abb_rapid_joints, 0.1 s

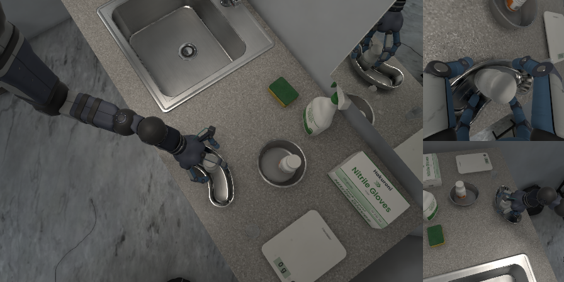R joints 51 -19 113 2 -57 89, 206 -268 66, 36 -48 -80, -80 -61 0, 93, tips 0 -59 146, 55 0 147, 0 51 148, -55 0 147. Torso joints 599. Base. Camera 142 -387 904, 13 20 -97, 83 -56 -1
MoveAbsJ [51.4,-19.2,112.9,1.7,-57.2,89.4], vmax, fine, tool0;
g_MoveTo 93.2;
Set_thumb [0.0,-58.6,146.4];
Set_index [54.9,0.0,146.7];
Set_middle [0.2,50.6,147.9];
Set_ring [-54.8,-0.1,146.5];
Set_torso [598.9];
Set_base [0.0,0.0,0.0];

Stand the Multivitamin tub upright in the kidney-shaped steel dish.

g_MoveTo 94.1;
Set_thumb [0.0,-55.7,146.4];
Set_index [55.4,0.0,146.6];
Set_middle [0.2,54.8,146.9];
Set_ring [-55.1,-0.1,146.5];
Set_base [-0.1,-0.1,0.0];
